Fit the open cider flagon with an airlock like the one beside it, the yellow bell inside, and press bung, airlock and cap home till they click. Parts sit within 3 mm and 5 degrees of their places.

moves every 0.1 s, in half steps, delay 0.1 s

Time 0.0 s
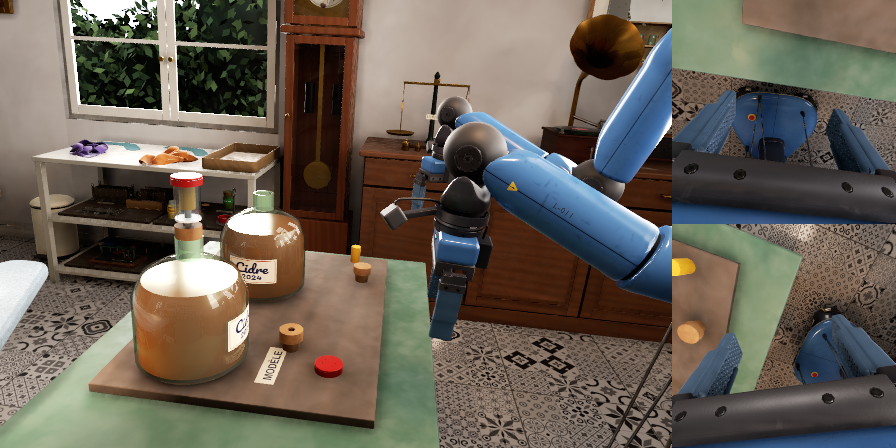C518 R562583531493600503593505537094e626549482 L539583407494600508515493599094e611550369

hold
B502496500
B506485500
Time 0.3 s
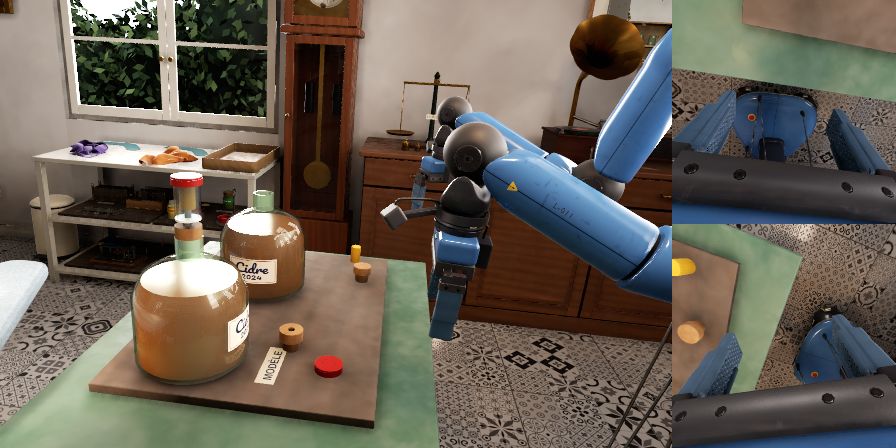C518 R562582531493600503593505537094e626549482 L539583407494600508515493599094e611550369

B511471501
B516459501
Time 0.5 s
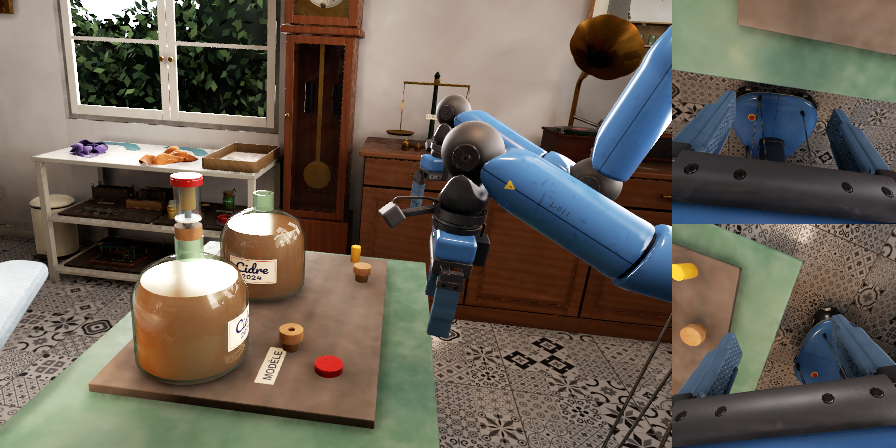C518 R562581533493600504593505537094e625549485 L539582410494599509515492599094e610550372

B519451500
B520448500
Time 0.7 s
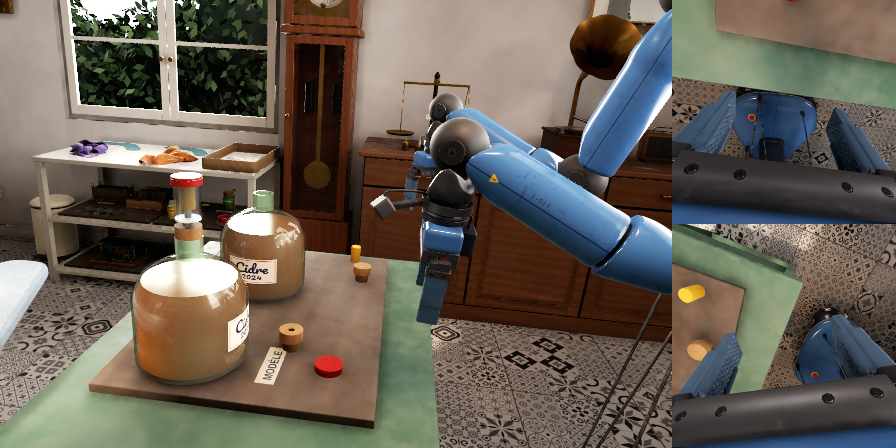C518 R559582544493600504593505537094e623549493 L536582420494599509515492599094e608550380

B520450501
B517456501
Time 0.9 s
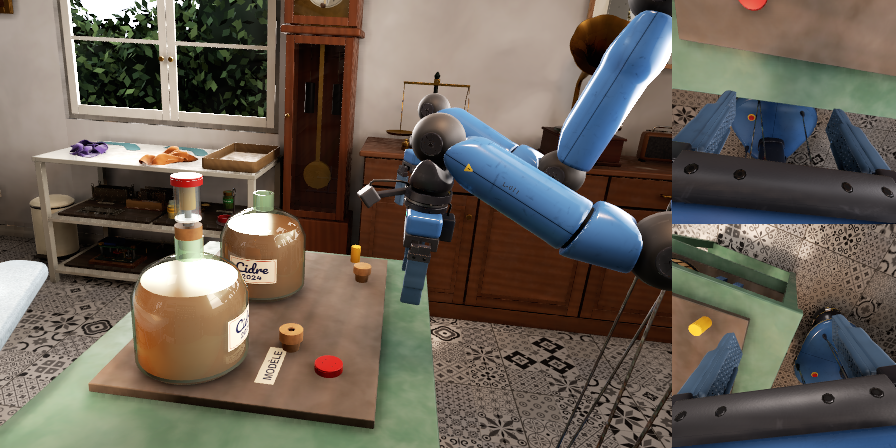C518 R555583558493600503593505537094e620549506 L532583434494600508515493599094e605550393

B513467501
B508480500
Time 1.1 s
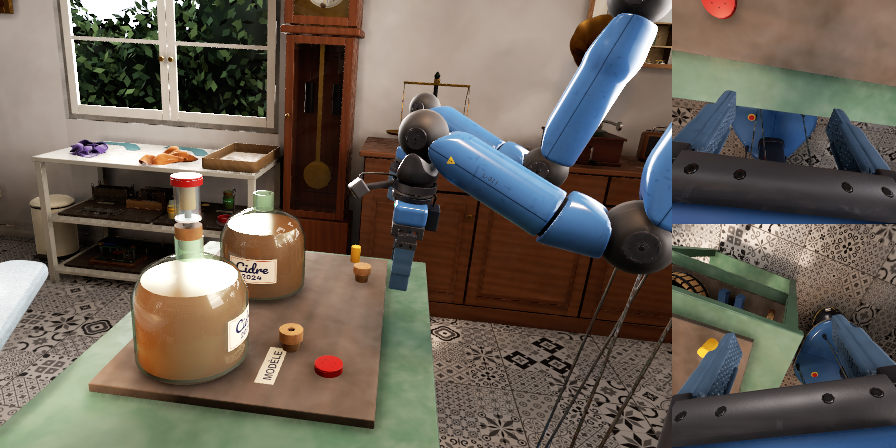C518 R552583568493600502593505537094e617549517 L530583445494600507515494599094e602550404

hold
hold
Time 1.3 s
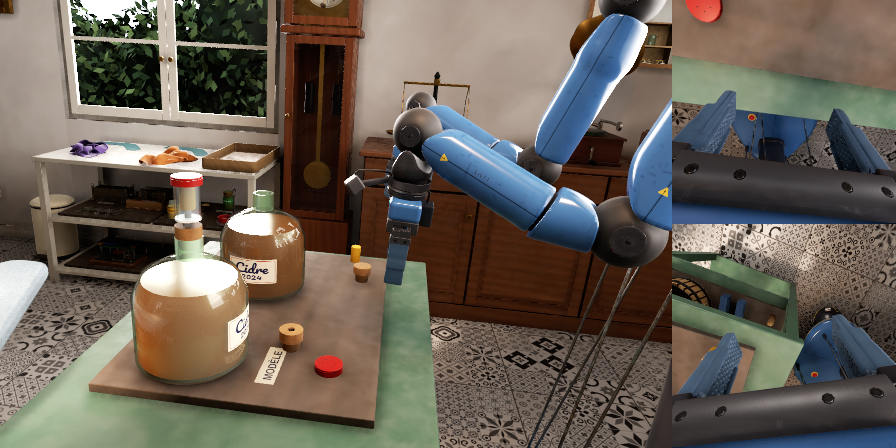C518 R551583572493600502593505537094e615549522 L529583448494600507515494599094e601549409

R503494492
hold
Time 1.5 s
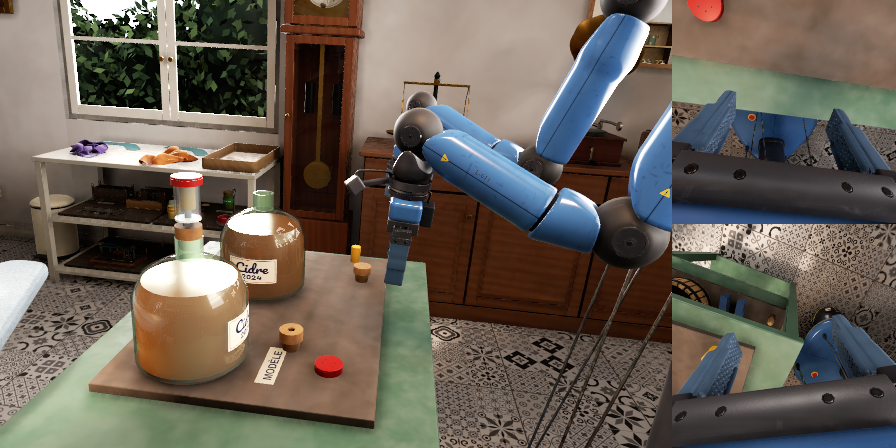C518 R552583570493600503593505537094e615549522 L529583447494600508515493599094e601549409

hold
hold
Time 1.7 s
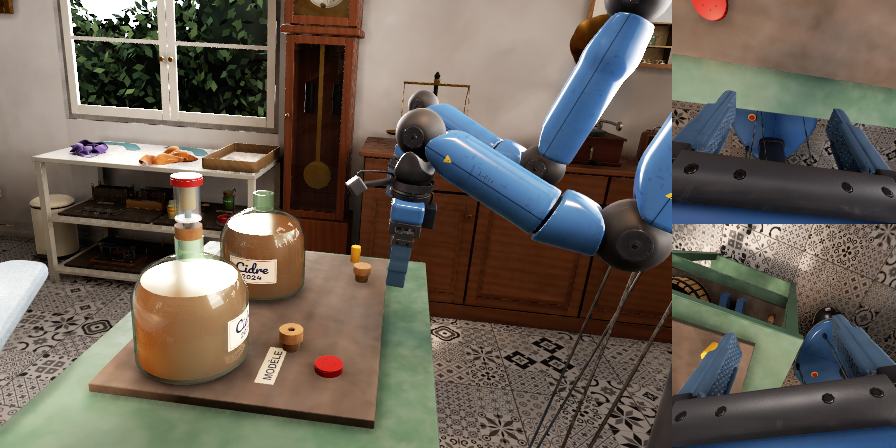C518 R552582569493600503593505537094e615549522 L529583445494599508515493599094e601549409

L480506501499498507472 B500500500
L460512490499496516500
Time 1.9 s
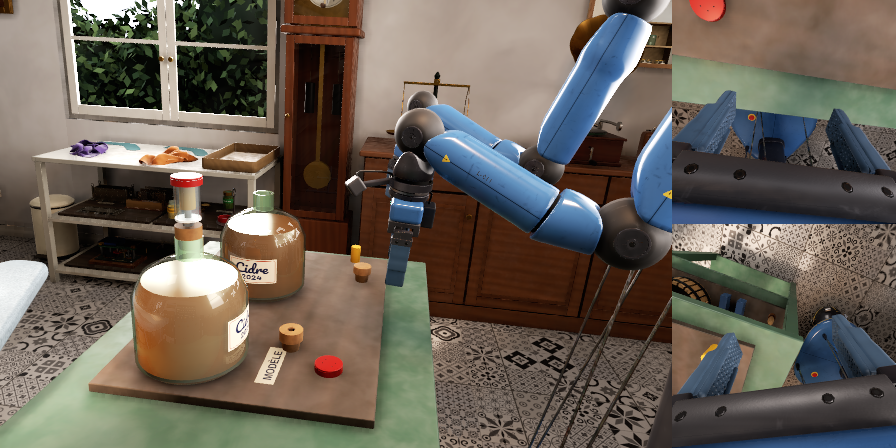C518 R552583570493600503593505537094e615549522 L528583447493599508515493599094e601550409

L442516481499496525500
L428520479500494533500
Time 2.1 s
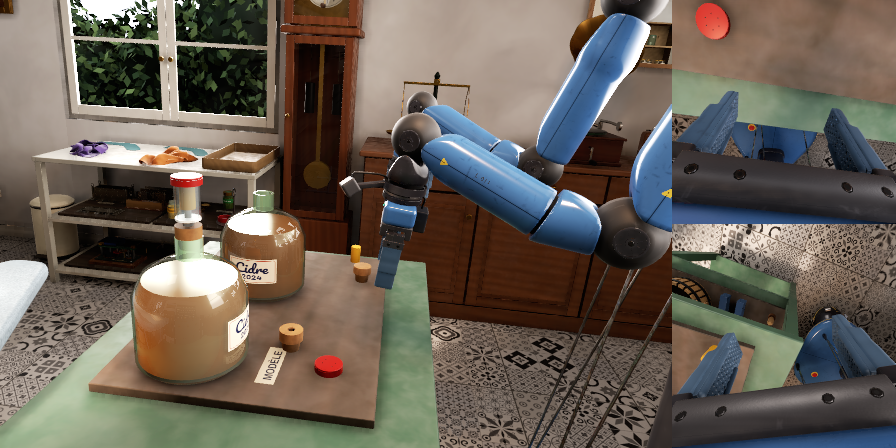C518 R552583571493600503593505537094e615549522 L523585445486599507514495599083e601550409

L425522483501494535500
L427522486499494536500
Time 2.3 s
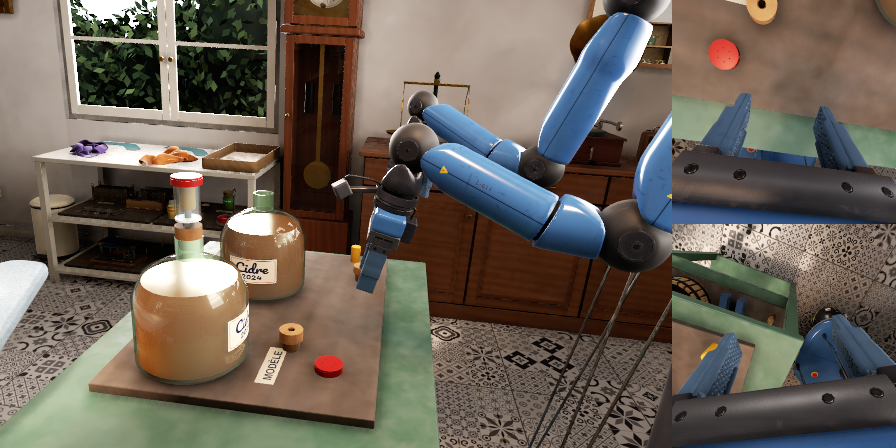C518 R552582570493600503593505537094e615549522 L515587443473596507512496599066e601550408

L427524486498492537500
L426526485499492536500
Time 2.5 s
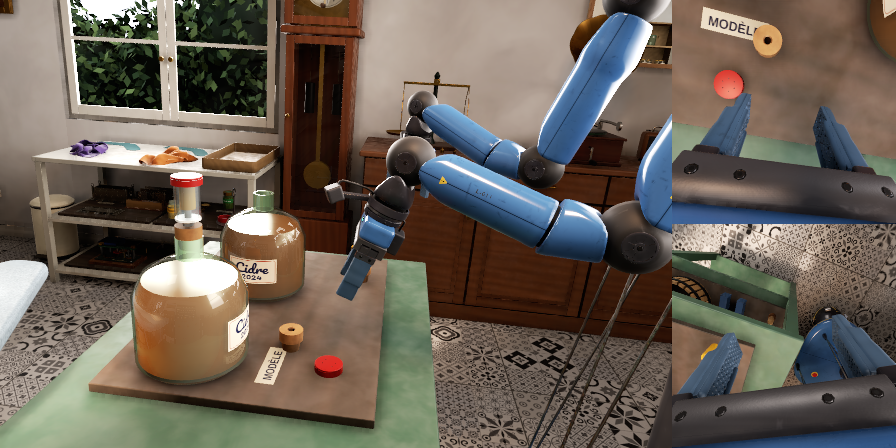C518 R552582570493600503593505537094e615549522 L506590441460592505510498600066e602550407

L428528484501492535500
L430532483501494535500
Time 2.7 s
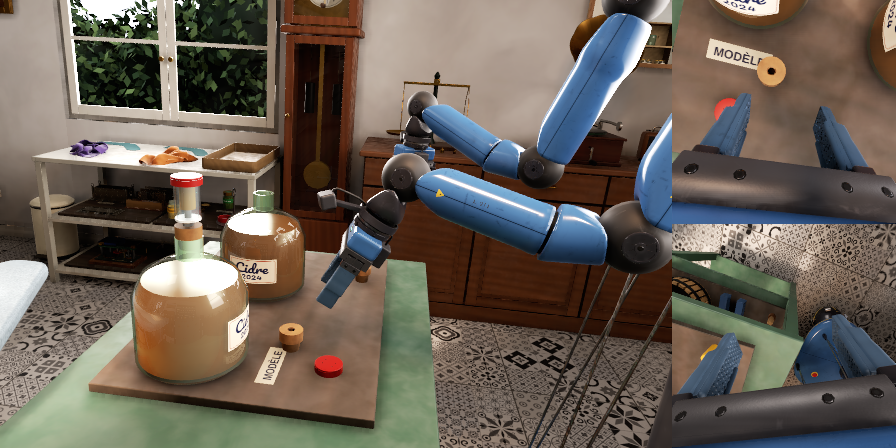C518 R552583570493600503593505537094e615549522 L498593440449586504507499600066e602550407

L439532485500496529500
L455528490501496520500
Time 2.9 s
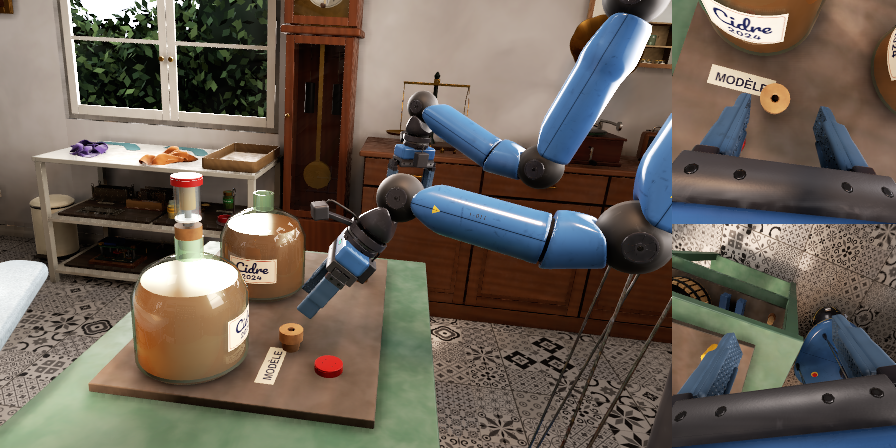C518 R552582570493600503593505537094e615549522 L491597438439579503505500600066e601550407

L476516496501498511500
L493504499500498504500
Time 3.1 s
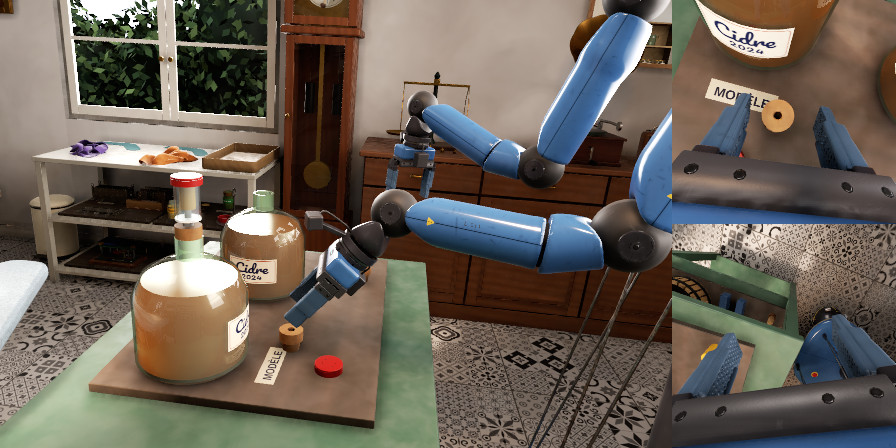C518 R552582570493600503593505537094e615549522 L486600437434575502504500600066e600549407

hold
hold
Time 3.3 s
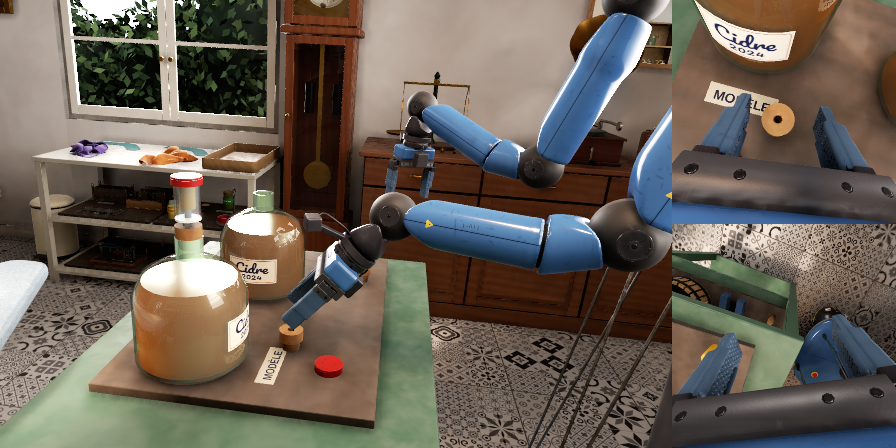C518 R552583570493600503593505537094e615549522 L486600437433575502503500600066e599549407

L496512497
L491524495
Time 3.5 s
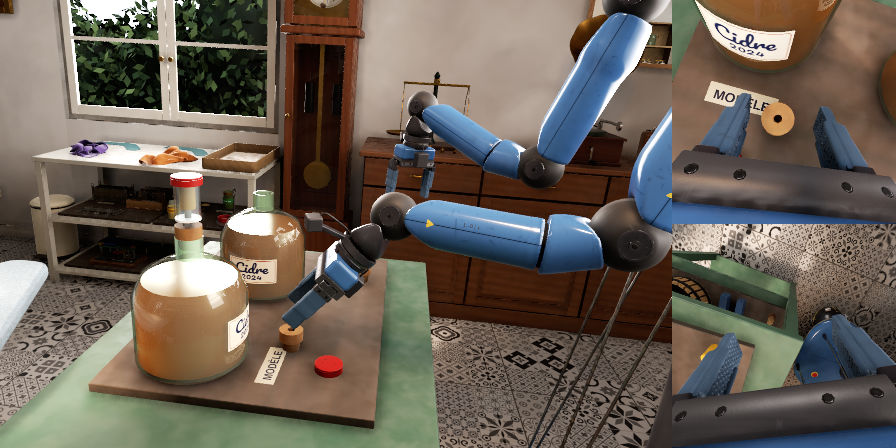C518 R552582570493600503593505537094e615549522 L486600437433574502503500600066e600549407

L492526497
L497526499
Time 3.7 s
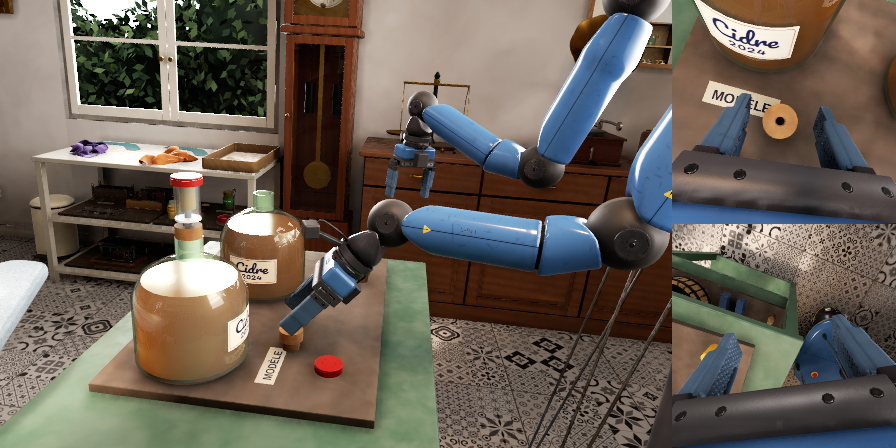C518 R552582570493600503593505537094e615549522 L485603436433574502503500600066e598549407

L500524500
L500520500
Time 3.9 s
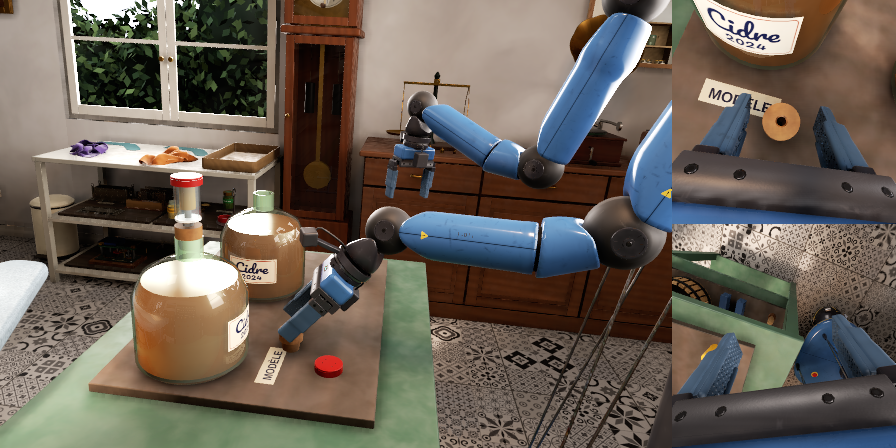C518 R551583570493600503593505537094e615549522 L485606436433575502503500600066e598549407

L500512500
hold
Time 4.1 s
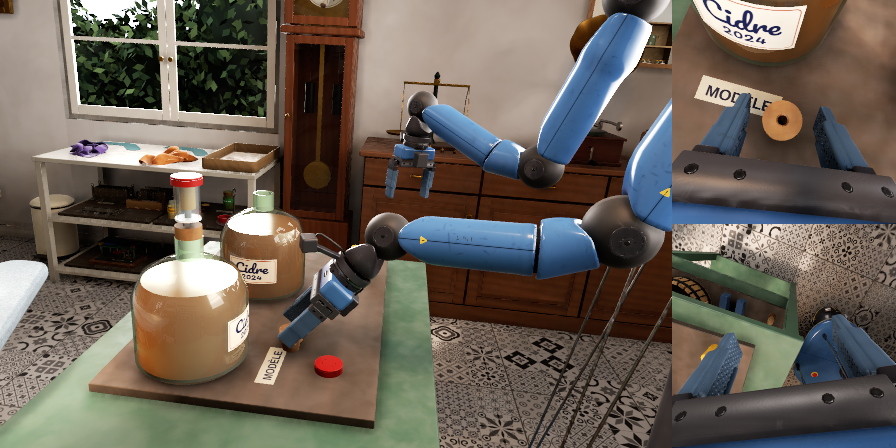C518 R552583570493600503593505537094e615549522 L485608436433575502503500600066e597549408

hold
L502500499500502500460
L502500499500502500460
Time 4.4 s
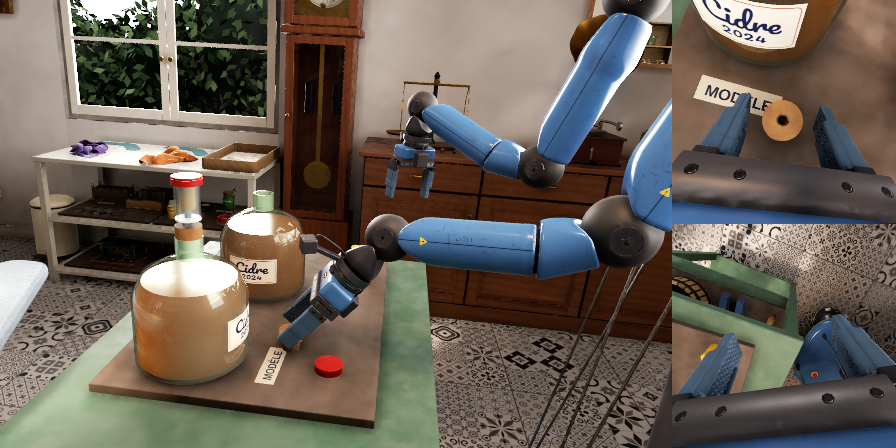C518 R552583570493600503593505537094e615549522 L484608436433574502503500600066e597548408

L500498500500500500460
L500498500500500500460
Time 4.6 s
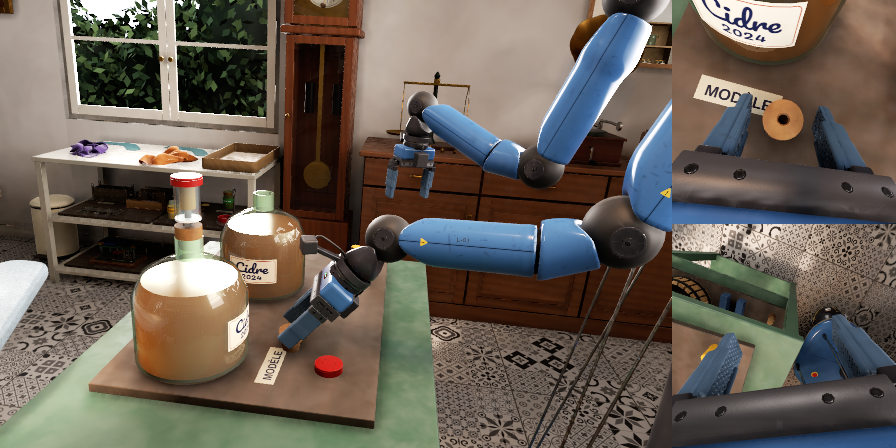C518 R552583570493600503593505537094e615549522 L485608436433574502504500600056e597549407

L500500500500500500460
L500500500500500500490
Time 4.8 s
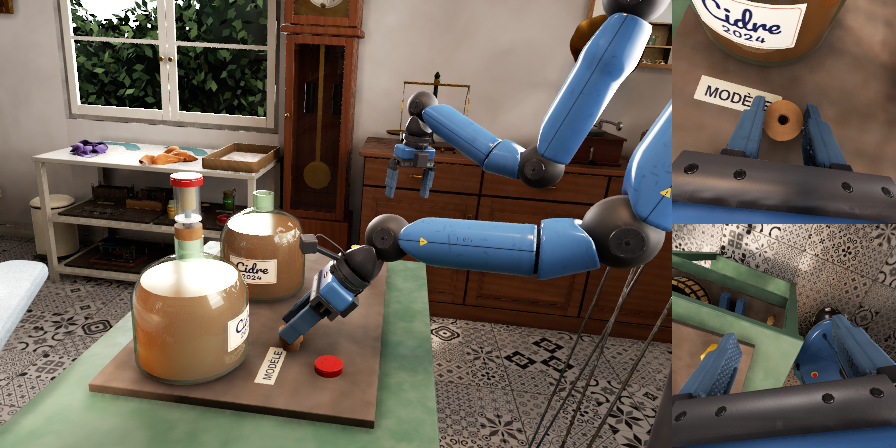C518 R552582570493600503593505537094e615549522 L485608436433574502504500600039e597549407

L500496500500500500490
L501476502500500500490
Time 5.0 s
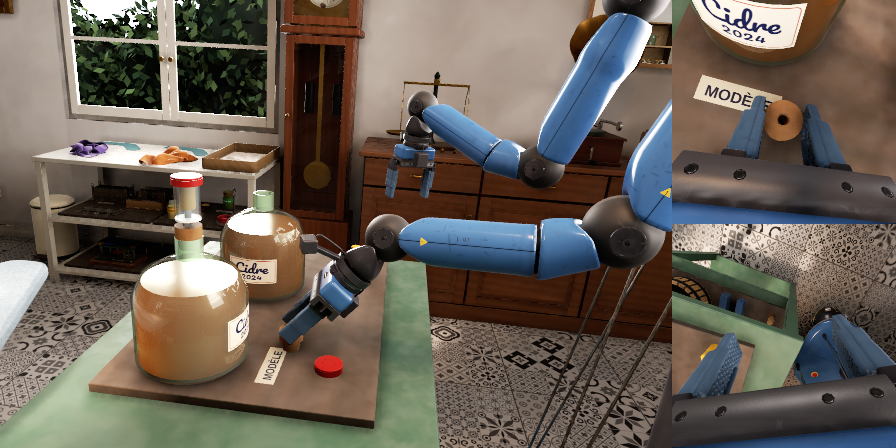C518 R552582570493600503593505537094e615549522 L485608436433574502504500600038e597549407

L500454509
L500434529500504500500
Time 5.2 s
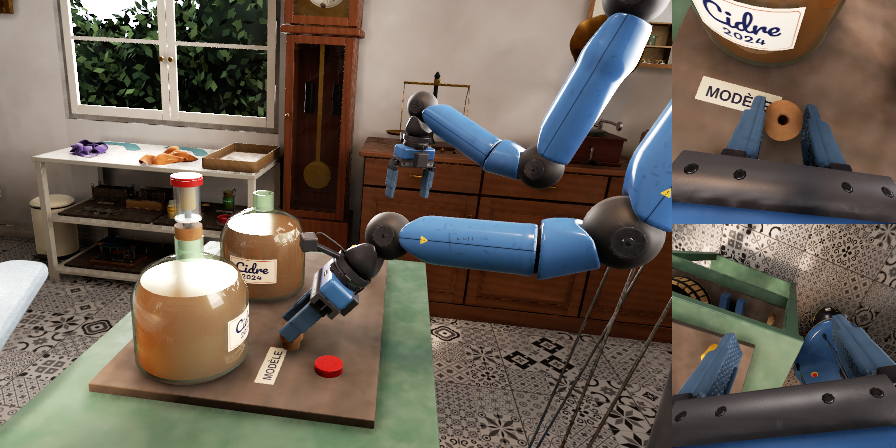C518 R552583570493600503593505537094e615549522 L485606436433574502504500600038e598549407

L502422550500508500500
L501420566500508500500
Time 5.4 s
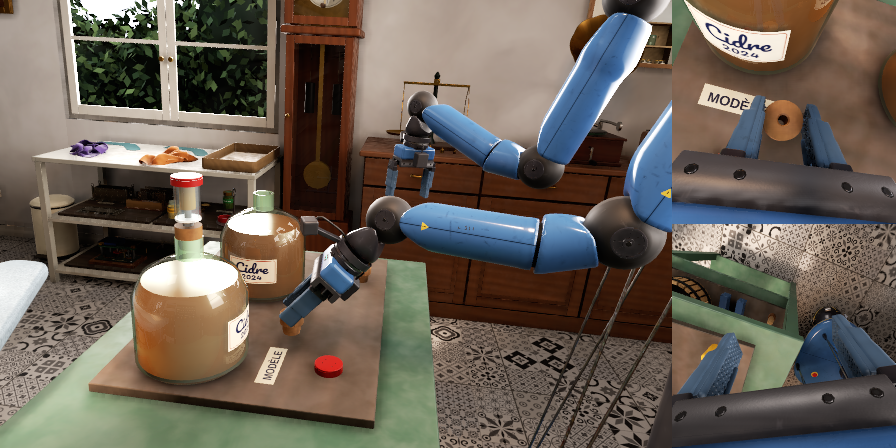C518 R552582570493600503593505537094e615549522 L485599439433574503505500600039e598549408

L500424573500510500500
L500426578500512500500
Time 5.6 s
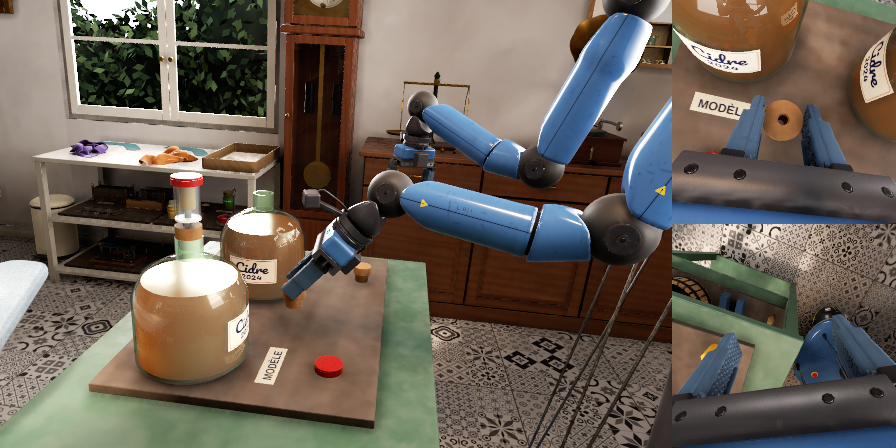C518 R552582570493600503593505537094e615549522 L485590446433574505508500600039e597548410

L499428580500512500500
L499430580500510500500
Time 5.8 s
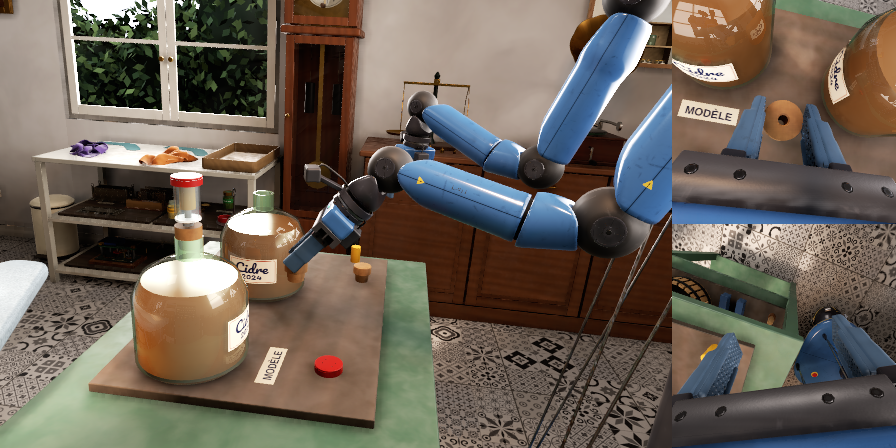C518 R552583570493600503593505537094e615549522 L485582455434574508513500599038e594547413

L497432581500510500500
L495432582500512500500
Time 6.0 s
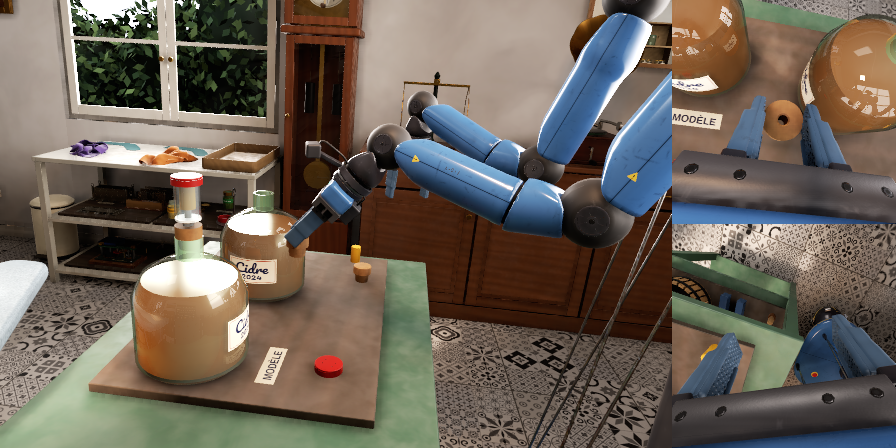C518 R552583570493600503593505537094e615549522 L485574464434574511517500599038e591544418

L493434581502512499500
L487438579502512499500
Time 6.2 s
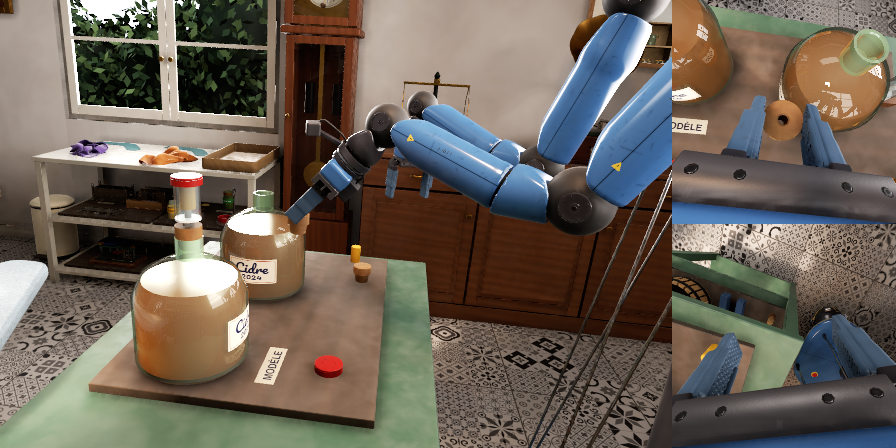C518 R552582570493600503593505537094e615549522 L484566473434574514521501598038e587541422

L481442576500510500500
L481454562500508500500
